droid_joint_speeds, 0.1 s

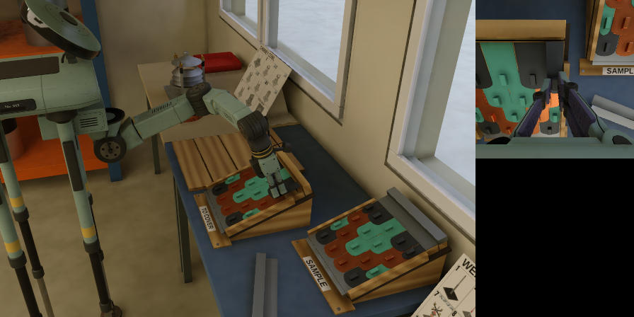R joints 3 112 86 83 88 94 -83, 687 -411 137, 34 -2 -94, -6 -100 0, 11. Torso joints 574. Base. Camera 169 -1491 942, 29 81 -50, 94 -34 0

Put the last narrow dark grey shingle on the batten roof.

[0.00, 0.00, 0.00, 0.00, 0.00, 0.00, 0.00, 1.00, 0.000, 0.000, 0.000, 0.00]
